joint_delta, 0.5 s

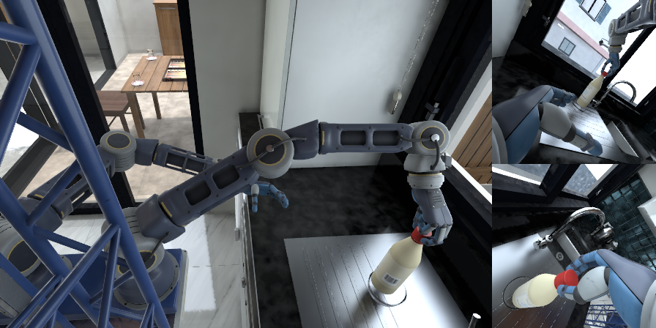R joints 66 62 -60 40 14 84 74, 177 -789 284, 0 0 -100, -99 -12 0, 24, tips 14 20 105, 20 56 105, 5 56 105, -8 36 47. L joints -19 87 71 80 28 33 -31, 375 -476 175, -96 -26 -9, -26 97 0, 81, tips 13 11 103, 18 -87 105, 4 -90 105, -10 -90 102. Torso joints 645. Camera -170 -352 796, 76 -7 -64, -7 -100 2

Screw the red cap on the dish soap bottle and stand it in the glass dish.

R496492506520497459463485t500522493i498486496m499491496r500500500 L499500500499500500500500t500500500i500499500m500499501r500501500
